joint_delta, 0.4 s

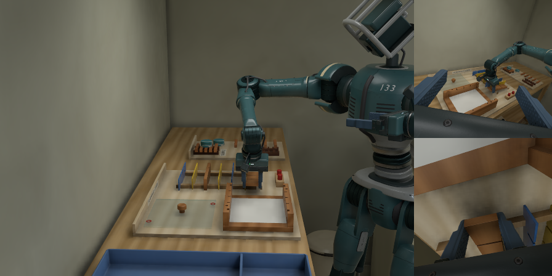R joints 88 54 -110 110 -97 88 8, 371 -290 47, -20 -23 -95, 76 -65 0, 44. L joints 25 33 17 121 -66 83 -31, 385 190 377, 21 -98 -7, -98 -21 -5, 110. Torso joints 491. Base. Camera 1451 1065 702, -53 -80 -27, -83 55 -2

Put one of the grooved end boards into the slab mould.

R583482534539573580514490 L517502463494467500487461 B500500500
